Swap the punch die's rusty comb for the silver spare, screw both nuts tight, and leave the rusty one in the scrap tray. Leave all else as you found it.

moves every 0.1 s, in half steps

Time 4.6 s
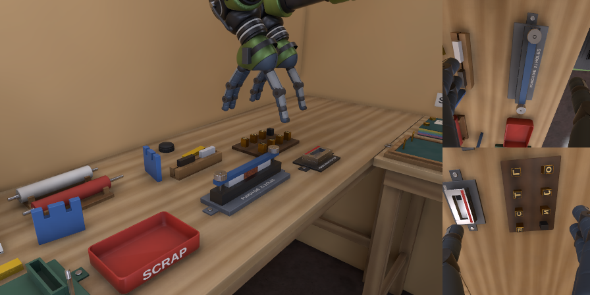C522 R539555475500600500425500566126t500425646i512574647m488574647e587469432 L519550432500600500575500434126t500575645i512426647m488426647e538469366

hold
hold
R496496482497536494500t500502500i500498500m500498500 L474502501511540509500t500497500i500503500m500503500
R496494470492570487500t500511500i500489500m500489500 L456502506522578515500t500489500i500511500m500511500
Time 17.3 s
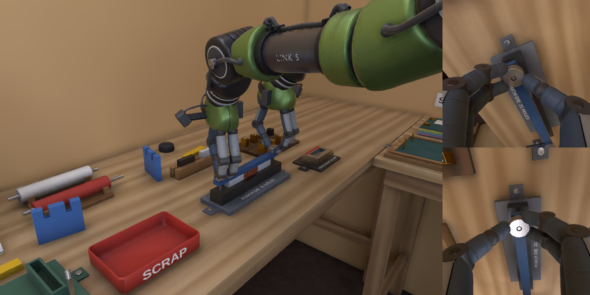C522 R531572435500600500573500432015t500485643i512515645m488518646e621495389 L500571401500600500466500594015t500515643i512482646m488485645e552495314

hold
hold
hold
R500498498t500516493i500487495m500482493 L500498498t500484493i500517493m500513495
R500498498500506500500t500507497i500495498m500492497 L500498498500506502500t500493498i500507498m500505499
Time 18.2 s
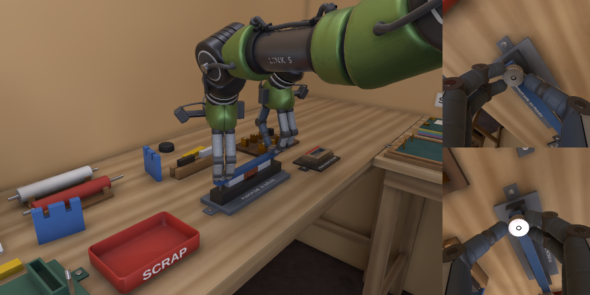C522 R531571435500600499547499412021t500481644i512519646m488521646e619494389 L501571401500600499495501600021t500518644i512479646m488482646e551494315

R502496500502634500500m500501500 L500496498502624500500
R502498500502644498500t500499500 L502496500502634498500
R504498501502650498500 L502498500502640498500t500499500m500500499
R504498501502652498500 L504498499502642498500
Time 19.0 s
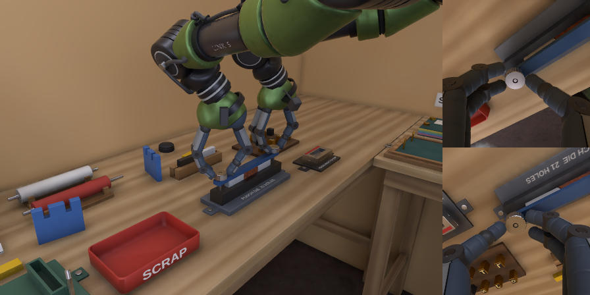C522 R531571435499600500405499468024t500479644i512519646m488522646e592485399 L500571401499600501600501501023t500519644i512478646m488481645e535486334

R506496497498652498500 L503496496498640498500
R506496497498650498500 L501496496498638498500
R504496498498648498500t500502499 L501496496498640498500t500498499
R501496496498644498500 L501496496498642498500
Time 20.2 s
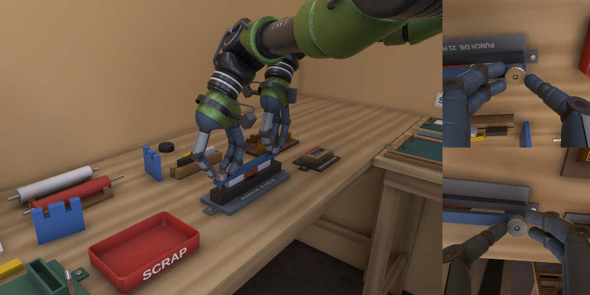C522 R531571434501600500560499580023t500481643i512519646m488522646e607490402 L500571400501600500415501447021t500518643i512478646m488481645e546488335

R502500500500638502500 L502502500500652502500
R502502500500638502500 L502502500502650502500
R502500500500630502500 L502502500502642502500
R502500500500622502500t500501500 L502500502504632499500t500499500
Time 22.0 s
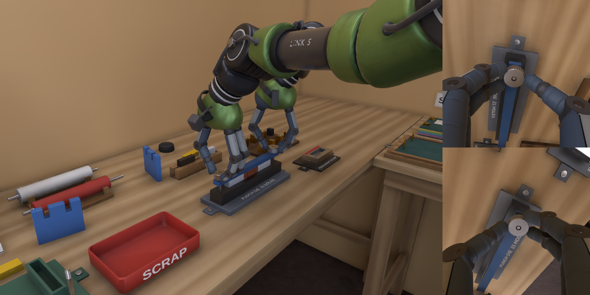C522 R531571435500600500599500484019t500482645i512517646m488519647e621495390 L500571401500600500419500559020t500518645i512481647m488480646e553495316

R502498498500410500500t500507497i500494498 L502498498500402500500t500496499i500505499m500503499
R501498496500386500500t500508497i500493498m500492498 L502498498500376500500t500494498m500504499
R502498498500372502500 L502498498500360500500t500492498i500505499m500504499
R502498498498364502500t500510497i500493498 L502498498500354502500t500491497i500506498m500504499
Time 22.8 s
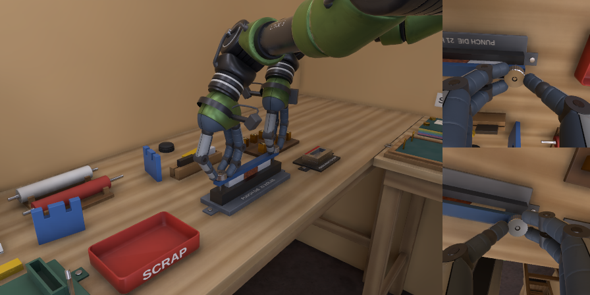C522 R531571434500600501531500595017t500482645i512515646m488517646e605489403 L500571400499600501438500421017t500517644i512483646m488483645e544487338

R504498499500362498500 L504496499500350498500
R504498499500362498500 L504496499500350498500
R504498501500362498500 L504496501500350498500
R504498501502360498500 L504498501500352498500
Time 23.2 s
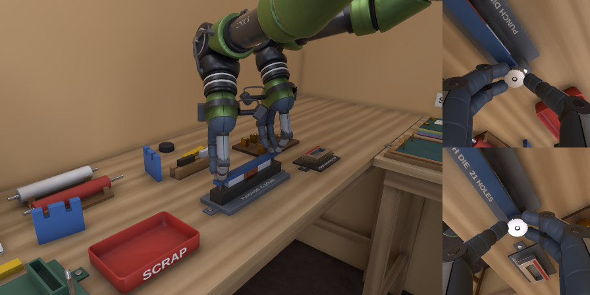C522 R531571434499600500452500588016t500482645i512515646m488517646e592482408 L500571400499600500521501402017t500517644i512483646m488483645e535480347

R504498501502358500500 L504498501500354498500
R504498503502354500500 L504498503502356498500
R502498504502352500500 L504498503502358498500
R502498504502350500500 L502498504504358498500
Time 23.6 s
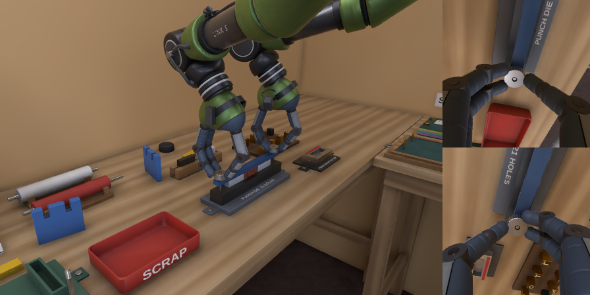C522 R532571434499600499403499522016t500482645i512515646m488516646e587480405 L501571400499600499587501452017t500517644i512483646m488483645e531481343

R501498504502350500500 L502498504502360498500
R501500504502350500500 L502498504502362500500t500491497i500506499m500505499
R499498504504350499500 L501498504502362500500t500489496i500507498m500506498
R499498504504350501500 L501498504502362500500
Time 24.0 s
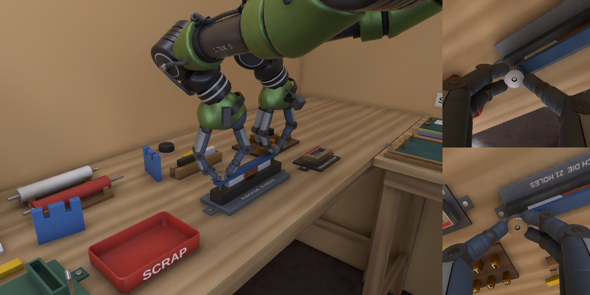C522 R532571434500600499421499439016t500482645i512515646m488516646e595486397 L501571400499600499595501531017t500517644i512483646m488483646e536488331

R499498504502350502500 L500498502502362500500t500489496i500509497m500507497
R498498502502350502500 L500498502502362500500i500508498m500507498
R498498502502350502500 L500498502502362500500t500493498i500506499m500504499
R498498500502354502500 L498498500502364502500i500506498
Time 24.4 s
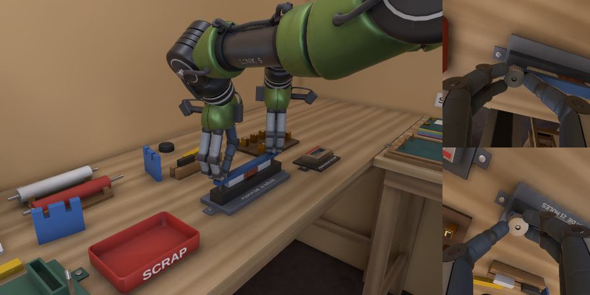C522 R531571435500600499498499400016t500483645i512516646m488517646e610492391 L501571401500600499542501591017t500516644i512483647m488483646e545493320

R498498500502364502500 L498500500500372502500m500505498
R498498498502374502500 L500500500500382502500
R498498500502406504500 L500500500502414502500
R498498500502446504500 L500498500504452501500
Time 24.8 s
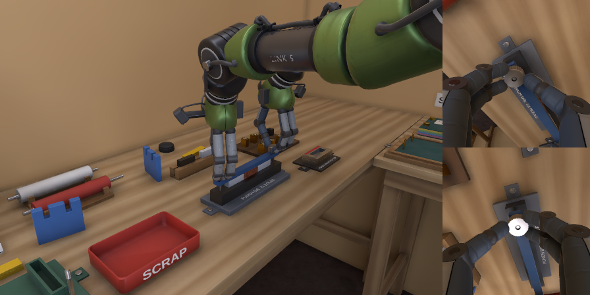C522 R531571435501600499567499425016t500483645i512516646m488517646e620495389 L500571401500600499474501596017t500517645i512483646m488482646e551495314

hold
hold
hold
R500498500500500500500
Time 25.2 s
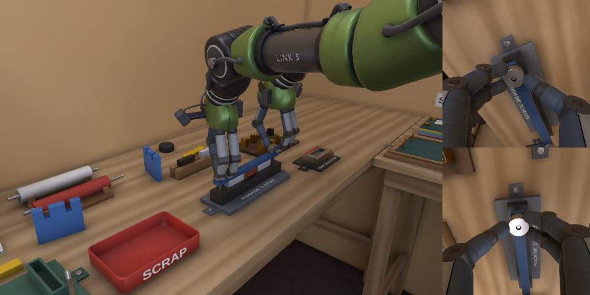C522 R531571435500600500573500432016t500484644i512517646m488517646e621495389 L500571401500600500466500594017t500517645i512482646m488482646e552495314

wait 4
R500498500500502500500t500505498i500495498m500495498 Lt500497499i500503499m500503499
R500498500500506500500t500501500i500499500m500499500 L502498500500504500500t500499500i500501500m500501500
R500498500500526500500t500498500i500501500m500501500 L502498500500522500500t500502500i500499500m500498500
R502498500500552498500t500497500i500502500m500502500 L502498500500546500500t500503500i500497500m500497500
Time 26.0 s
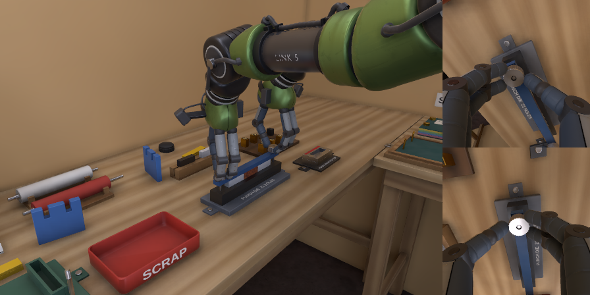C522 R531571435499600500568500427020t500482645i512518646m488520647e621495389 L500571401500600500473500596020t500518645i512481647m488481646e552495314

R502498498500586498500t500496500i500504500m500503500 L502498498500578500500t500504500i500497500m500496500
R502498498500614498500 L504496498500604500500
R502496500502634500500 L502496498500622498500t500503500i500498500m500499500
R502496502502644500500t500498500 L502496502502632498500
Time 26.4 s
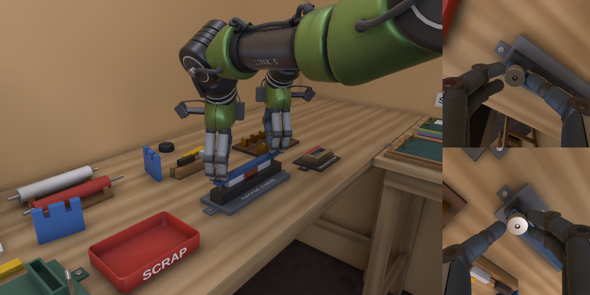C522 R531571435499600499509499400026t500479645i512522646m488522647e614493390 L501571400500600499532501595027t500522645i512478647m488478646e548494317

R504496501502648500500i500501500m500501500 L502498500502636498500m500500501
R504498499500650498500t500498501 L504498499502638500500t500501501m500499501
R506498499500650498500 L504496499500640500500
R506498497499650496500 L504496498500640500500t500501500
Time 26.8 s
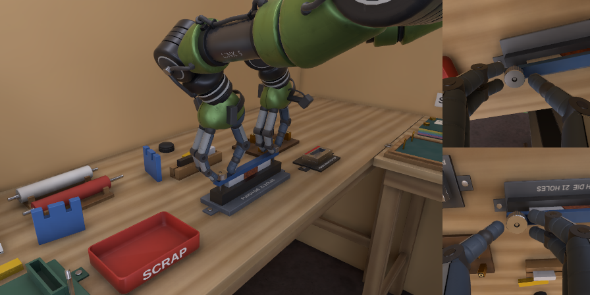C522 R531571435498600500428499430029t500476646i512522646m488523647e599488395 L501571400499600500591501541029t500523646i512477647m488477647e539490327

R506498497498650496500 L502496498500640498500
R504496498498650498500 L501498496498638498500
R504496498498652498500 L501496496498638498500
R503496496498652498500 L504496498498638500500
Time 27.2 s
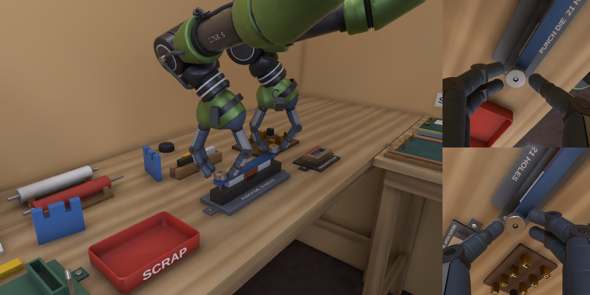C522 R531571434499600501401499512029t500476646i512522646m488523647e588481403 L500571400500600500592500461029t500524645i512477647m488477647e532483340

R505496495498648498500 L504496498500640500500
R505496495498646500500 L504498498500644500500
R504496498498642500500 L501498496498648500500
R502498498498640500500 L502496498498650500500
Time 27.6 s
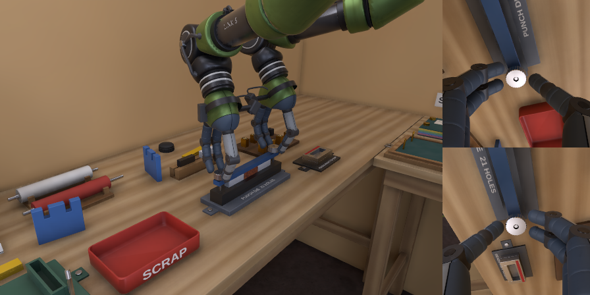C522 R531571434500600501444499583029t500476646i512522646m488523647e590481408 L500571400500600501531501405029t500524645i512477647m488477647e533480347

R502498498498640500500 L500496498498650500500
R500498498498640500500 L500498498500650500500
R500498498498640500500 L499500496500650502500
R500498498498638500500 L499500496500650502500
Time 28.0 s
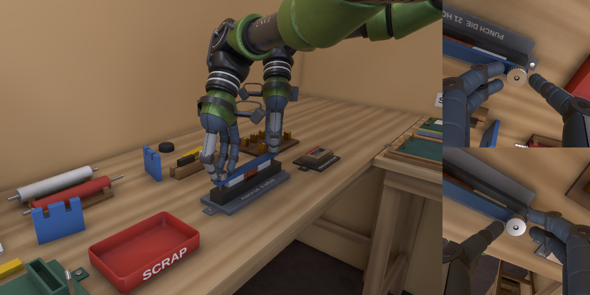C522 R531571434501600500523500597029t500476646i512522646m488523647e601487405 L500571400501600501446501416029t500524645i512477647m488477647e542485341

R500500498500638502500 L500500498500650502500
R500500498500638502500 L500500498500650502500
R500500498500638502500 L500500500500650502500
R502500498500638502500 L500500500502650502500
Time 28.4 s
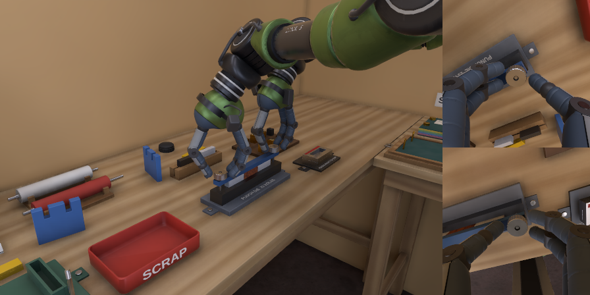C522 R531571434501600499587500549029t500476646i512522646m488523647e614493397 L500571400501600499401501489029t500524645i512477647m488477647e549492328

R502500500500630502500 L500500500502642502500
R500500500502622502500 L500500500504632499500
R498498500502600502500 L500498502504608501500
R498498498502564502500 L498498502504568501500
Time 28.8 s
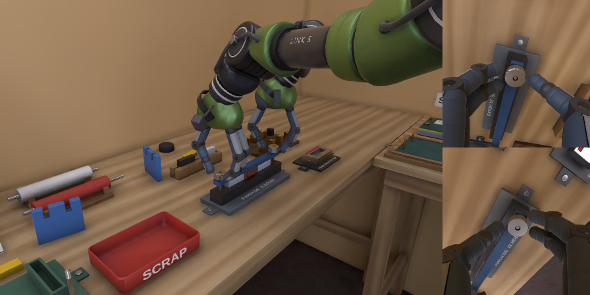C522 R531571435500600500599500483029t500476646i512522646m488523647e621495391 L500571401500600499420501559029t500524645i512477647m488477647e552494316

L498498500502532502500
hold
hold
hold
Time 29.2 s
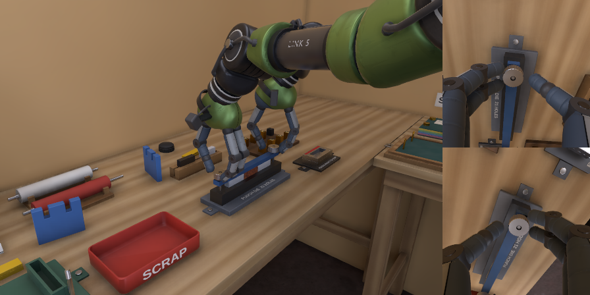C522 R531571435500600500597500476029t500476646i512522646m488523647e622495390 L500571401500600500425500566029t500524645i512477647m488477647e553495315

Rt500506500i500495500m500494500 L504498498t500496500i500505500m500505500
L504498498500498500500
R502498498500496500500t500506500m500494500 L504500498500496500500t500496500i500506500m500506500
R502498498500490500500t500504499i500495500m500499499 L502500498500490500500t500496501i500505500m500505500
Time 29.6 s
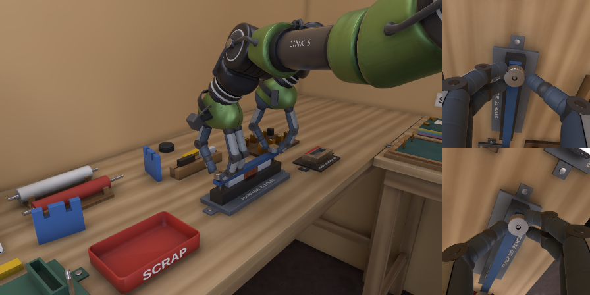C522 R531571434500600500597500477020t500482646i512518647m488519647e622495390 L500571400500600500424500565021t500520645i512482647m488482647e553495315

R500498500500472500500t500504498i500498499m500496498 L500500498500470500500t500496501i500501500
R500500498500450500500t500508496i500496498m500493497 L500498498500446500500t500498499i500503499m500502499
R502500498500418500500t500509497i500495498m500493498 L502500498500410500500t500494497i500506498m500506498
R502498498500392500500t500508497 L502500498500384500500t500493496i500507497m500507497
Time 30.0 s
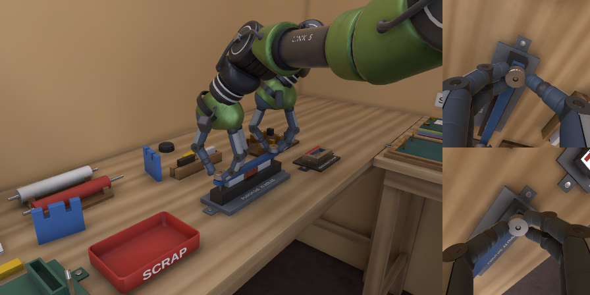C522 R531571434501600500600499510017t500483645i512517646m488517646e620495391 L500571400501600500406501534018t500519645i512484647m488484647e552494317

R502498498500374500500t500508497i500494498m500493498 L500498498500364502500t500492497
R502498498500366500500t500510496i500494498m500493498 L500496498500354502500t500491497i500507498m500507498
R502498498498362500500t500512496i500493498m500491498 L502496498500350502500
R504498498498362500500m500491497 L502496498498350500500
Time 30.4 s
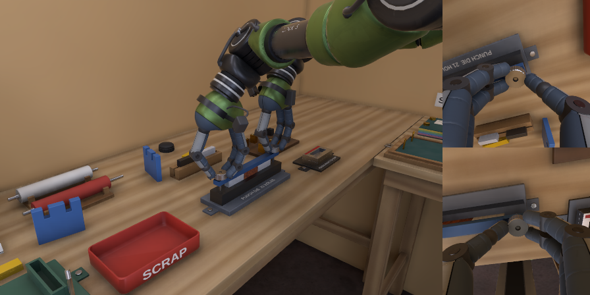C522 R531571434500600501563499577016t500483645i512516646m488517646e612492398 L500571400500600501413501451017t500518645i512484646m488484646e548491330

R504498499498362500500 L502498498498350500500t500490497i500507498m500508498
R504498499500362500500 L502498498498352500500t500488496i500508498m500509497
R504498499500360498500 L504498498498352500500t500487495i500509497
R504498499500360498500 L504496498498350498500
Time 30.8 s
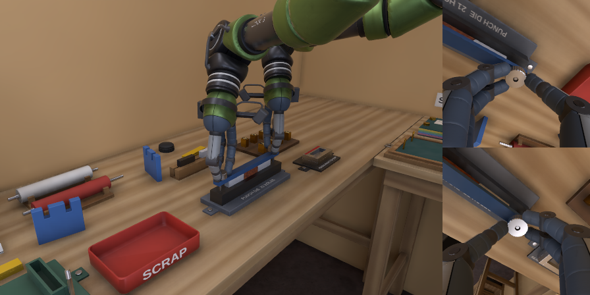C522 R531571434499600501487499599016t500483645i512516646m488517646e599486406 L500571400499600501482501402017t500518645i512485646m488485647e540484343

R504498501500360498500 L504496498500350498500
R504498501500362498500 L504498498500350498500t500488496i500508498
R504498501502358498500 L506498499500354498500t500491497i500506498m500506498
R504498501504356498500 L506498499500356498500
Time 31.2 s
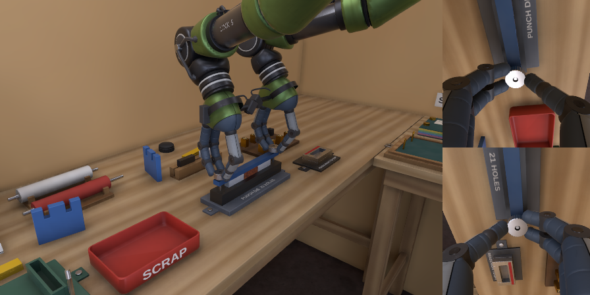C522 R532571434499600499418500558016t500483645i512516646m488516646e589481408 L500571400499600500564501423017t500518645i512485647m488484647e532479347

R502498504504352499500 L506498501500360498500
R502498504504350499500 L504498501500362498500t500490496m500508497
R501498504502350500500 L504498501500362498500t500489496i500508497m500509497
R501498504504350499500 L504498501500362500500t500488495i500509496m500511496
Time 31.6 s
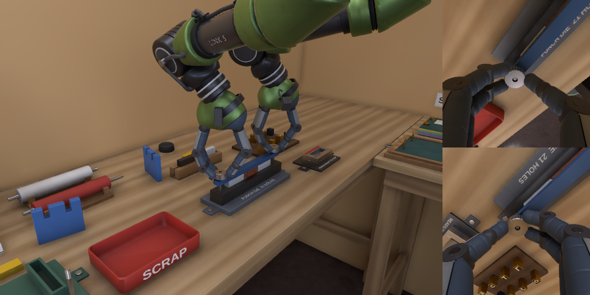C522 R532571434499600499403499475016t500483645i512516646m488516646e589483401 L501571400499600500600501495017t500518645i512484647m488484647e532484338

R499498504504350499500 L502498502500362500500
R499498504504348499500 L502498502502362500500t500490497i500508498m500509497
R499498504504348501500 L502498502502362500500t500489496i500509497m500510496
R498500502504348501500 L502498502502362500500t500492497i500507498m500508497
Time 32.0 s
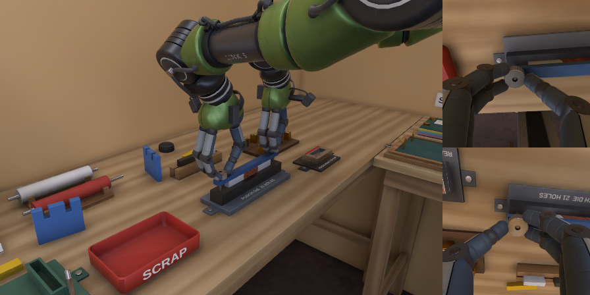C522 R532571435500600498458499409016t500483645i512516646m488516646e601489394 L501571400500600499572501570017t500518645i512484646m488484646e540490326

R498498502502348504500 L500498502502362500500t500492498
R498498500502350502500 L500498502502364500500t500491497i500508497m500509497
R498498500502358504500 L500498502502370502500t500490496i500509497
R498498498502370504500 L500498500500380502500t500488495i500510496m500511496
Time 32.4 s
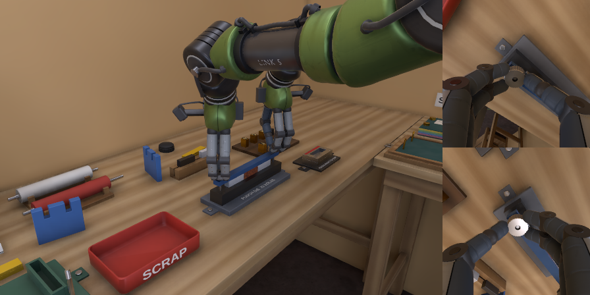C522 R531571435501600499542498409016t500483645i512516646m488517646e615494390 L500571400501600499500501600017t500517645i512484646m488484647e549494316

R498498500502396504500 L500498500502402502500i500510497
R498498500502436504500t500510496i500494498m500494498 L500498500502440502500
R498498500502470504500t500509497i500495498m500495499 Lt500489496
Rt500507497
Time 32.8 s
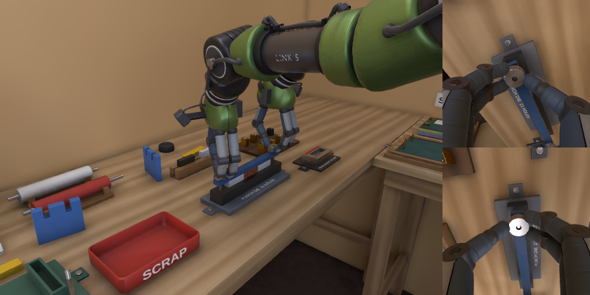C522 R531571435500600500573500432017t500484645i512517646m488518647e621495389 L500571401501600501466500594016t500517644i512484647m488484646e552495313

Rt500508497i500493497m500492498
Rt500509496i500491497m500491497
Rt500505498i500495498m500495498 Lt500494498i500506498m500506498
R500498498500502500500t500501500i500499500m500499500 Lt500499500i500501500m500501500
R500498498500512500500t500499500i500502500m500502500 L502498500498512500500t500501500i500499500m500499500
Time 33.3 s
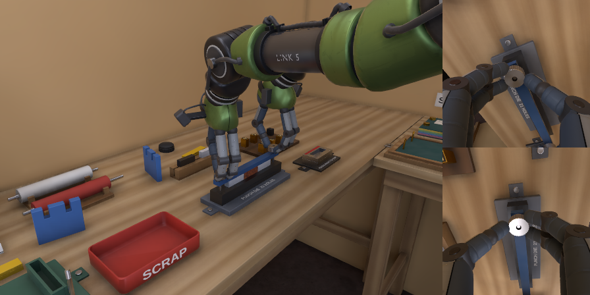C522 R531571435500600500573500432018t500483645i512518646m488518647e621495389 L500571401500600501466499594018t500518645i512483647m488483647e552495313

R502498500500534500500t500497500i500503500m500503500 L502498500498532502500t500503500i500498500m500498500
R502498500500566500500t500496500i500504500m500504500 L502498500498560500500t500504500i500497500m500497500
R504498499500598500500 L502498498500590500500t500504500i500497500m500497500
R502496500500622500500t500497500 L502496498500614500500t500501500m500497500
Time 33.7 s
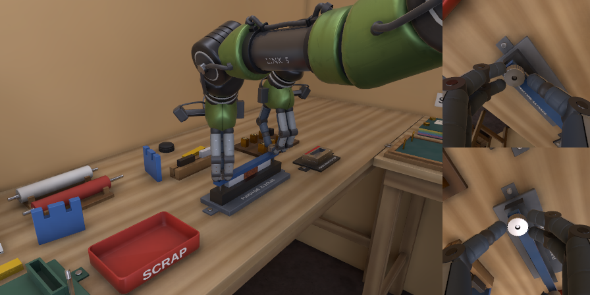C522 R531571435500600499540499408026t500479645i512522646m488522647e618494389 L501571400500600499502501600026t500522645i512479647m488480647e550494315

R502496500500638500500t500497500 L502496498502628500500i500497500m500497500
R502496500502646498500 L502496500502636500500t500501500
R502498500502650498500 L502498500502638500500
R504498499500650498500 L502498500500640500500
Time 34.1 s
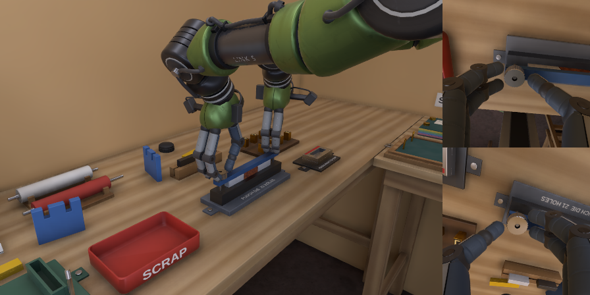C522 R531571435499600500457500410029t500477645i512522646m488523647e605491392 L501571400499600500573500568029t500523645i512477647m488478647e543492323

R504498499500650498500 L504498498500638498500t500501501
R506498499500650498500 L504496498498638498500
R504496498498650498500 L503496496498638498500i500501499
R505496495498650498500 L502496498498640500500
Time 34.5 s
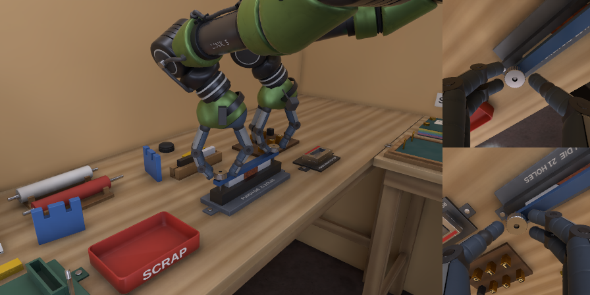C522 R531571435499600501403499476029t500477645i512522646m488523647e591484399 L501570400500600500600500493029t500524646i512477647m488477647e534486335

R503496496498650498500 L501498496500640500500
R504496498498650498500 L502498498500640500500
R502496498498648500500 L504498498498642500500
R502498498498646500500 L502496498498644500500
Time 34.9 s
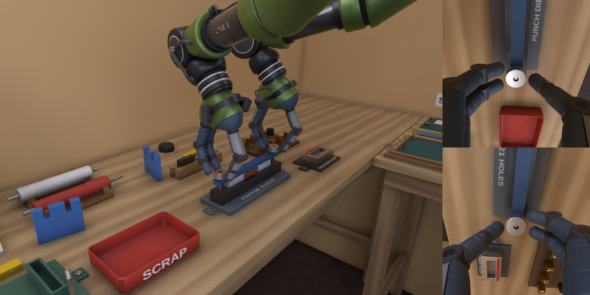C522 R531571434500600501420499560029t500477645i512522646m488523647e588480407 L500571400500600501562501421029t500524646i512478646m488477647e532480345

R502498498498642500500 L502496498498646500500
R502498498498640500500 L502496498498648500500
R502498498498638500500 L502498498498650500500
R502498498498638500500 L501498496498650500500
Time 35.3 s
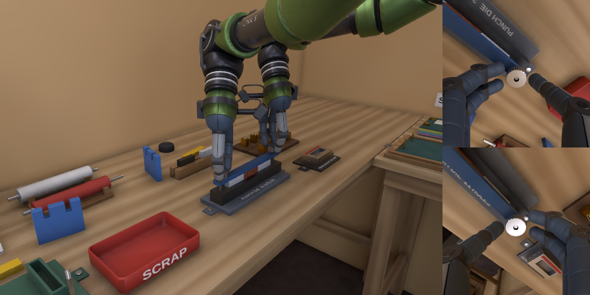C522 R531571434500600500490500599029t500477645i512522646m488523647e596484407 L500570400500600501479501402029t500524646i512478646m488477647e538482345

R501498496500640500500 L499498496500650500500
R499498496500640502500 L498500496500650502500
R500500498500640502500 L498500498500650502500
R500500500500638502500 L500500498500650502500
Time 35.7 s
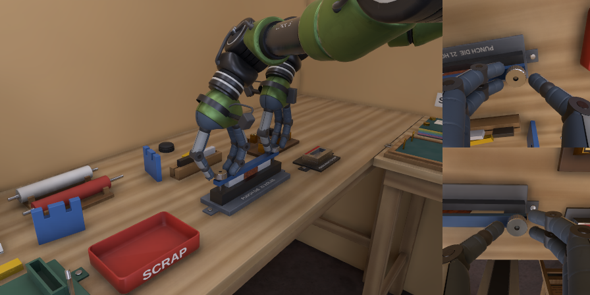C522 R531571434501600500567499575029t500477645i512522646m488523647e609491400 L500570400501600500411501455029t500524646i512478646m488477647e547489333

R500500500500638502500 L500500500500650502500
R500500500500634502500 L500502500502648502500
R500500500500626502500 L500500500502638502500
R500500500502618502500 L502500500504628499500
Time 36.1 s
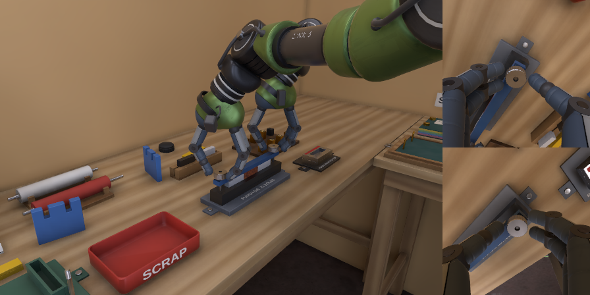C522 R531571435501600499600499506029t500477645i512522646m488523647e619494393 L500571400500600498407501538029t500524646i512478646m488477647e552494320

R500498498502586502500 L500498502504594501500
R498498498502550502500 L498498500504554501500
R500498498
hold
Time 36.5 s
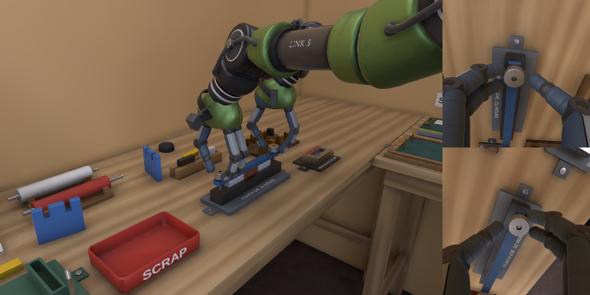C522 R531571435500600500597500475029t500477645i512522646m488523647e622495390 L500571401500600500425500566029t500524646i512478646m488477647e553495315

R502498500500500500500
hold
hold
Rt500501500i500499500m500498499 Lt500497500i500501501m500503500
R502500498500498500500t500504500i500496500m500494499 L502498498500498500500t500494500i500504501m500506500
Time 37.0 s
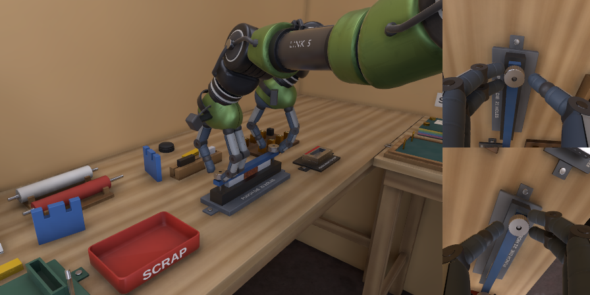C522 R531571435500600500597500476028t500477645i512522646m488522646e622495390 L500571400500600500425500566027t500522646i512478647m488479647e553495314

R502500498500496500500m500495500 L502498500500496500500i500505500
R502500498500490500500t500504500i500496500m500496500 L502498500500488500500t500495500i500506500m500506500
R502498498500472500500t500504500i500496500m500501500 L502500500500470500500t500497499i500503499m500503499
R502498498500450500500t500504500i500496500 L502500498500446500500t500493497i500505498m500506498
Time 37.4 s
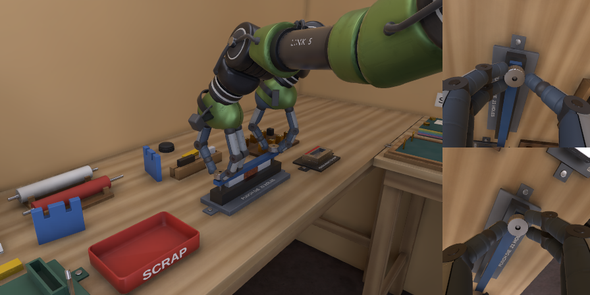C522 R531571434500600500599500485020t500481645i512518647m488519646e621495390 L500571400500600500418500557019t500518646i512482647m488483647e553495315

R502498498500418500500t500502499i500498499m500497499 L502500498500412498500t500489495i500507497m500508496
R501500496500392500500t500506497i500496498m500493498 L501500496500384500500t500488495i500507497m500508497
R501500496500374500500t500510495i500493497m500490497 L501498496498364500500
R501498496500366502500i500494498m500492498 L501498496498354502500t500488495i500508497m500508497
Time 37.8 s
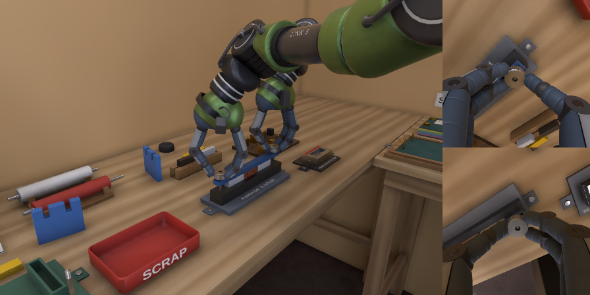C522 R531571434501600501589499546017t500482644i512516645m488517646e617494394 L500571400501600501400501494017t500517645i512483646m488484646e551493322

R502496498498362502500t500509497m500494498 L503498496498350500500
R504496498498362500500t500507498i500496499m500494499 L503496496498350500500
R504498498498362500500 L503496496498350500500
R504498498500362500500t500509497i500495499m500493498 L506496497498350500500
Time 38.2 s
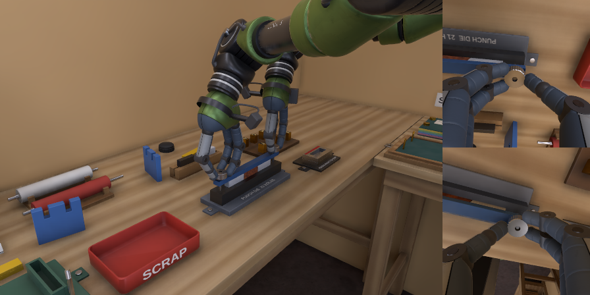C522 R531571434500600501527499596017t500482644i512516646m488517646e606489403 L500571400500600501442501419016t500517645i512483646m488484646e545488337

R504498498500362500500t500511496i500494498m500492497 L506496497498350498500
R504498499500362498500 L506496497498350498500
R504498499500362498500 L506496499500350498500
R504498501500362498500t500510497i500495499m500493498 L506496499500352498500
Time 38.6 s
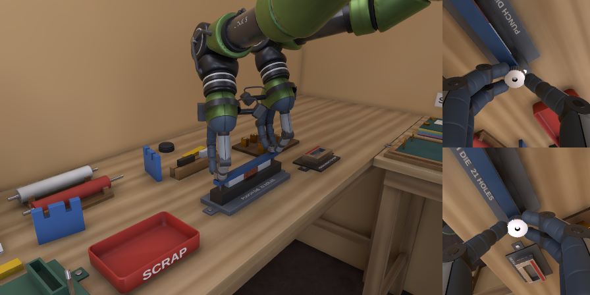C522 R531571434499600500448500586017t500482644i512515645m488517646e593483408 L500571400499600501526501404016t500517645i512483646m488484646e536481346

R504498501500358498500t500511496i500495498m500492498 L506498499500354498500
R504498501502356500500 L506498501500356498500
R504498501502352500500 L504498501500358498500
R502498504502352500500 L504496503500360498500
